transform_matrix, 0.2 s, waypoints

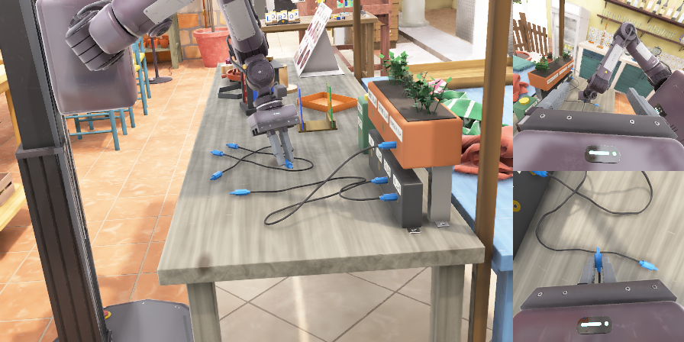R 456 -245 866, 13 -45 -88, -96 -28 0, 13. L 449 80 1235, -6 -98 -19, -98 2 18, 110. Base. Camera 155 -1510 1342, 17 92 -36, 98 -21 -8
right matrix: 0.248 -0.960 0.128 0.456 -0.849 -0.279 -0.449 -0.245 0.467 0.002 -0.884 0.866; gripper: 0.013
left matrix: 0.177 -0.983 -0.057 0.449 -0.200 0.021 -0.980 0.080 0.964 0.185 -0.193 1.235; gripper: 0.110
base: 0.000 0.000 0.000

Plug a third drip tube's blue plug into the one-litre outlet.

right matrix: 0.374 -0.905 0.204 0.474 -0.799 -0.426 -0.424 -0.256 0.470 -0.004 -0.882 0.867; gripper: 0.000
left matrix: 0.177 -0.982 -0.057 0.449 -0.202 0.020 -0.979 0.080 0.963 0.185 -0.195 1.235
